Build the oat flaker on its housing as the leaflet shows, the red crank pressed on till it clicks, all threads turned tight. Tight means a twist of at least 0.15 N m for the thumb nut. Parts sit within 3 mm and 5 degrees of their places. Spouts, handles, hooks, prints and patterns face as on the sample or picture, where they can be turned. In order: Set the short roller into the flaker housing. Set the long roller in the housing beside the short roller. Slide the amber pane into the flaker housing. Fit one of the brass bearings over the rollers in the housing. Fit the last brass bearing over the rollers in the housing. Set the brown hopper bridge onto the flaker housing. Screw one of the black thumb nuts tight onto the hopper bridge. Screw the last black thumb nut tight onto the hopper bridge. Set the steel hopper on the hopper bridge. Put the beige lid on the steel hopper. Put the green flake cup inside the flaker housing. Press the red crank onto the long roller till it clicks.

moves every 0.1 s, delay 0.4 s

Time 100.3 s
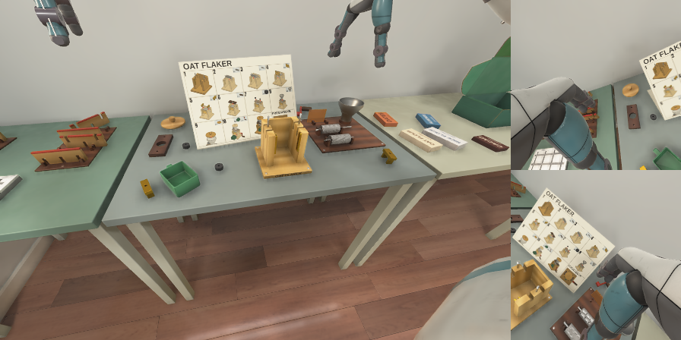C541 R566526394500600500451500587119t521486652i530630654m506630655e654525303 L417511353501600500550499414119t522514652i530370654m506370654e365499245 E470541

hold
R500498500 L500498500e500504503
R500492499e501491498 L501492499e501509509
R500485499e502482496 L501485499e502508512
R500479499e502473495 L500479499e504502512
R500474499e502467494 L500475499e506498511
R500472499e501465493 L500473499e507496512
R500478500e501472495 L500478500500500501500e506494509
R500482501e502476495 L500481501e505492506
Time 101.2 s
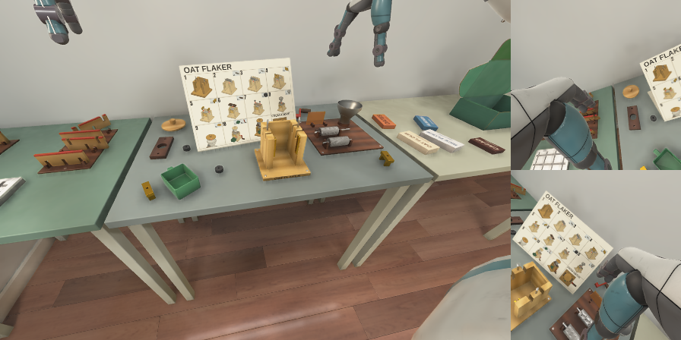C541 R565526395500600500451500587119t521486652i530630654m506630655e654523303 L417510354501600500550500413119t522514652i530370654m506370654e366507250 E470541

R500484501e502478496 L501483501e504491505
R500479500501500500500e502473495 L501480500e505490505
R500476500e501470495 L500476499e506488505
R500477499e501473495 L499478500e505489505
R500481500e501476496 L500481500500500500500e505490504
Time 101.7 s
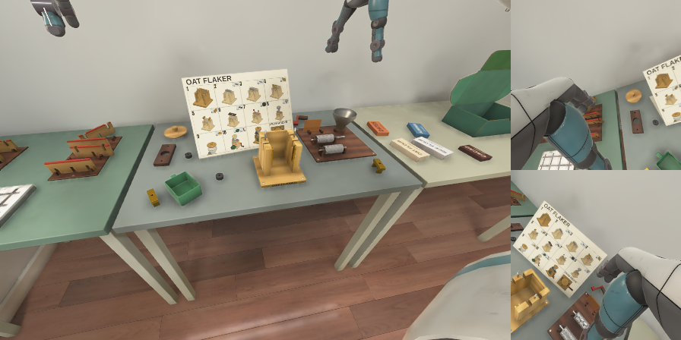C541 R564524397500600500451500587119t521486652i530630654m506630655e653517302 L415508356500600500550500413119t522514652i530370654m506370654e368514256 E470541

R500482501e501476496 L500483501e505490504
R500481501e501475496 L500481501e505490505
R500481500e501474496 L500482500e506491505
R500481500e501472496 L500481500e507492506
R500485500e501474496 L500485501e507494506
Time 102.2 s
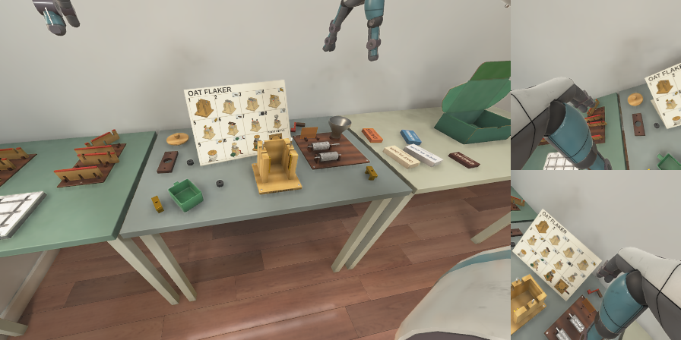C541 R563524399500600501451499587119t521486652i530630654m506630655e652514302 L414507358500600501550500414119t522514652i530370654m506370654e369519261 E470541

R499491501499500500500e501481498 Le507501506
R499499501e500492500 L499501502499500500500e506508507
Le504507506
hold
hold
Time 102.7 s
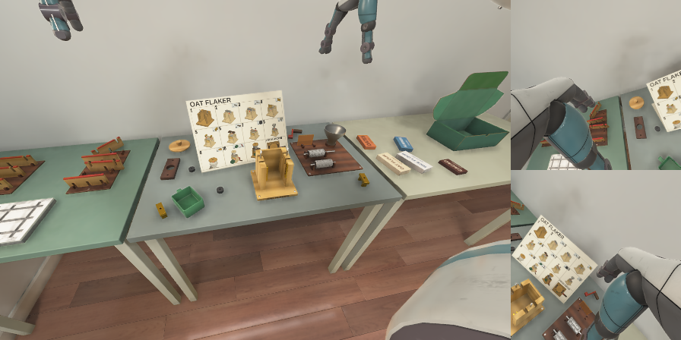C541 R561527402500600500451500587119t521486652i530630654m506630655e650512304 L412511361500600501550500414119t522514652i530370654m506370654e371528267 E470541

R501497499
hold
L501503501500502500500
L506509506499505501500e500500500
L512516511498510502500e499497498
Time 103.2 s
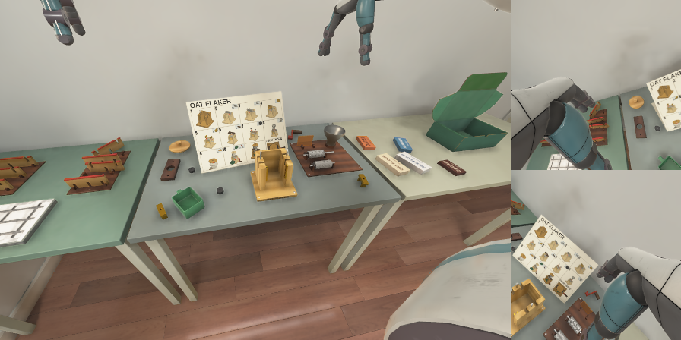C541 R561527402500600500451500587119t521486652i530630654m506630655e650512303 L412511362500600500550500413119t522514652i530370654m506370654e372529268 E470541

L519523515497516503500e499498498
L525533517497521503500e498502498
L529543519497524503500e499504500
L532549520496527503500e498503498
L534556518496529502500e498502498
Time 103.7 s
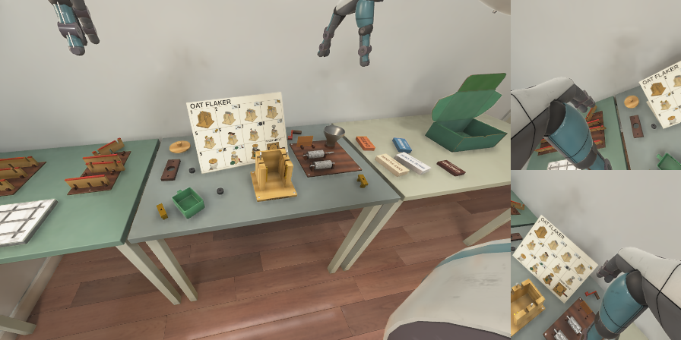C541 R561528403500600500451500587119t521486652i530630654m506630655e650512304 L417519365497600497537498407119t522514652i530370654m506370654e372530268 E470541

L535562515497530500500e496504496
L534565512498529498500e496505496
L531565508499527496500e495505495
L527564505500525495500e495506495
L522561502500522494500e496505496
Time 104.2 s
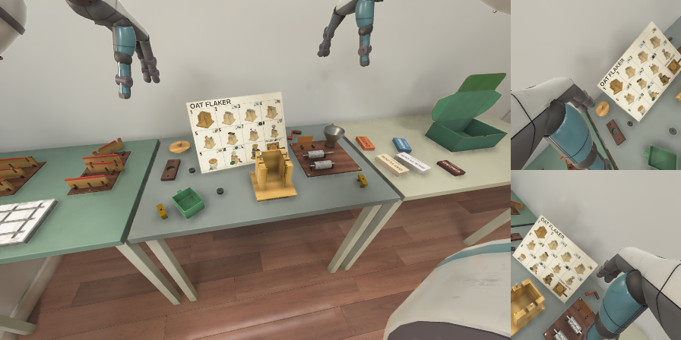C541 R561528402500600500451500587119t521486652i530630654m506630655e650512304 L434545374489599493489492401119t522514652i530370654m506370654e371530268 E470541

L519555500501519494500e495503494
L515549499502515494500e495503494
L511542498502512494500e496505496
L507533498502509495500e496502495
L504525498502506496500e496502495
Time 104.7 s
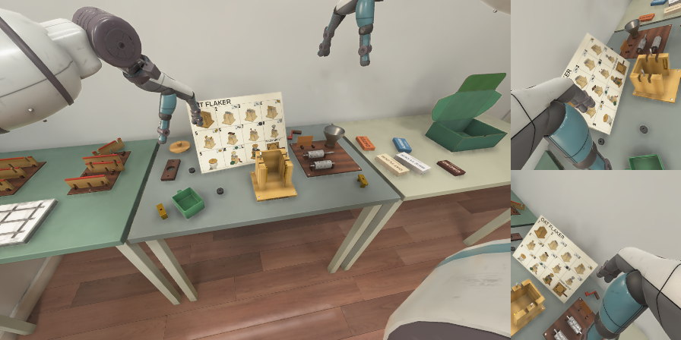C541 R561528402500600500451500587119t521486652i530630654m506630655e650512303 L448578376493600496448493415119t522514652i530370654m506370654e370532266 E470541

L502514499e497501496
L501507499501501499500e499502499
hold
R500500500
hold
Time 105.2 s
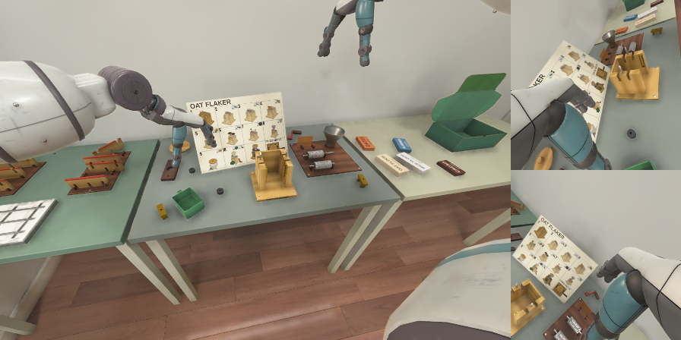C541 R561528402500600500451500587119t521486652i530630654m506630655e650512304 L452594375500600499436499424119t522514652i530370654m506370654e368533265 E470541

hold
R500501500
R501504501500501500500
R502509503500502500500e501500498
R504514506500504500500e501498497
R505519507500505499500e502501497
R507525508500506499500e502503498
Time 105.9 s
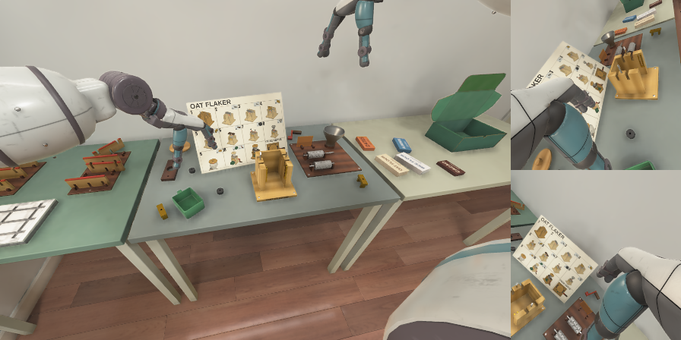C541 R561529403500600500451500587119t521486652i530630654m506630655e650513304 L452595375500600500435500424119t522514652i530370654m506370654e368534265 E470541

R508530509501506499500e504505496
R509534509501507499500e504505496
R509538508500507499500e504505496
R510541507500508499500e505506495
R511543506501507499500e505505494
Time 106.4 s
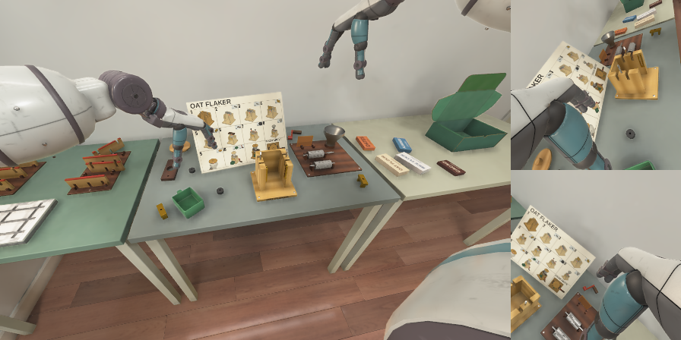C541 R565540406501600500460500592119t521486652i530630654m506630655e652513302 L452594375500600500435500424119t522514652i530370654m506370654e368533264 E470541

R510543504501507500500e505506494
R510543502501506500500e505507494
R509543500501506500500e505506494
R509541498500505500500e504507496
R507538496500504500500e504507496
